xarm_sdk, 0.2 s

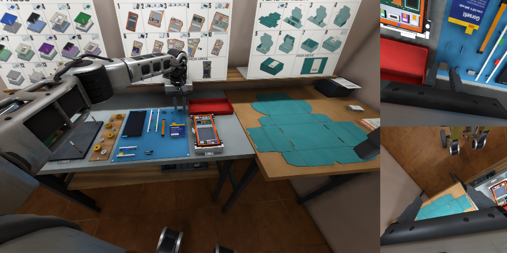R 295 -260 246, 0 0 -100, 0 100 0, 110. L 594 197 34, 0 0 -100, -35 93 0, 28. Base. Head 15 45. Camera 119 21 408, 68 18 -71, 26 -97 0
right.set_servo_cartesian([295.0, -260.0, 246.4, 180.0, 0.0, 179.9])
right.set_gripper_position(850)
left.set_servo_cartesian([594.2, 197.4, 34.2, 179.9, 0.0, -159.2])
left.set_gripper_position(216)
base.move(0.0, 0.0, 0.0)
head.move(15.0, 45.0)

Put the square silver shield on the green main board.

right.set_servo_cartesian([295.3, -259.8, 246.4, 180.0, 0.0, 180.0])
left.set_servo_cartesian([594.2, 197.1, 32.5, 179.9, 0.0, -159.2])
